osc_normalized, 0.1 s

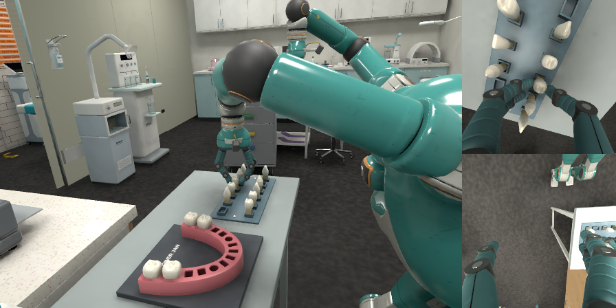R 371 -327 253, 0 0 -100, 0 100 0, 126, tips 0 -75 146, 12 74 147, -12 74 147. L 506 -30 45, 1 1 -100, 95 32 1, 23, tips 0 18 146, 12 -16 147, -12 -29 147. Base. Camera 272 701 391, 30 -89 -34, -95 -30 -6

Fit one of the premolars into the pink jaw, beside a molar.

[0.000, 0.000, 0.000, 0.000, 0.000, 0.000, -1.00, 0.000, 0.000, 0.000, 0.000, 0.000, 0.000, 0.000, 0.000, 0.000, 0.000, 0.000, 0.000, 0.000, 0.000, 0.000, 0.66, 0.000, -0.008, 0.001, 0.000, 0.000, 0.000, 0.000, 0.000, 0.000, 0.000, 0.000, 0.000]
